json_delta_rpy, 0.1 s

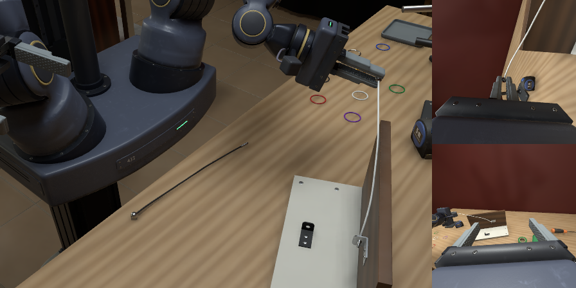R 265 -275 1132, 94 33 -14, 33 -95 -2, 110. L 490 211 1010, 87 40 -29, -26 -12 -96, 9. Camera 726 -500 1439, -49 60 -64, 77 63 0

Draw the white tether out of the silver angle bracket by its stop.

{"left": {"grip": 0.00}}
